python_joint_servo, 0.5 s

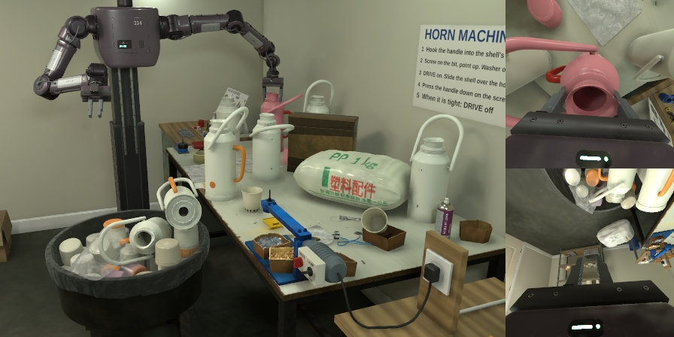R joints 2 33 -34 124 55 -77 5, 502 -247 366, 67 -23 -71, 31 95 -2, 24. L joints -67 110 -65 57 51 30 -94, 92 775 296, -1 1 -100, -75 -66 0, 83. Torso joints 903. Base. Camera 2403 -522 712, -85 43 -30, 45 89 0
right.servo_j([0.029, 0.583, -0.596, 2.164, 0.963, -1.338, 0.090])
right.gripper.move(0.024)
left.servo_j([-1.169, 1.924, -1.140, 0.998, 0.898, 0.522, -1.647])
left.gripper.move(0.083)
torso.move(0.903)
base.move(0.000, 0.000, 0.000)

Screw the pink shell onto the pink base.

right.servo_j([0.041, 0.592, -0.610, 2.163, 0.971, -1.344, 0.095])
left.servo_j([-1.181, 1.905, -1.118, 0.982, 0.889, 0.523, -2.241])
left.gripper.move(0.073)
